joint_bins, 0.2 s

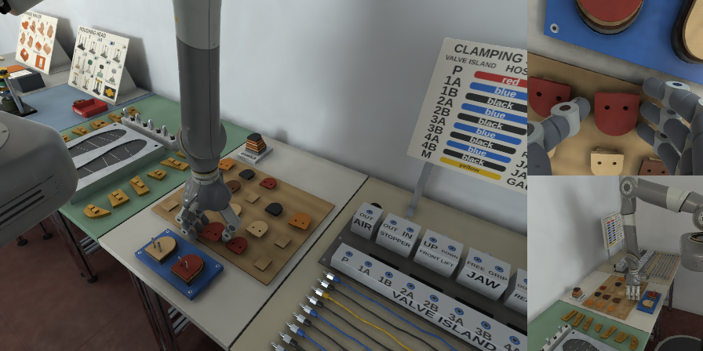R joints 14 64 2 121 13 -6 -117, 425 -72 830, 0 1 -100, -6 100 1, 59, tips 0 -42 176, 30 40 178, 0 40 178, -30 39 178. Torso joints 981. Base. Camera -42 -445 1451, 72 35 -60, 44 -90 1

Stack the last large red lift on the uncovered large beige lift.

128 129 128 128 128 128 128 100 128 128 128 128 128 128 128 128 128 128 128 128 128 128 128 128
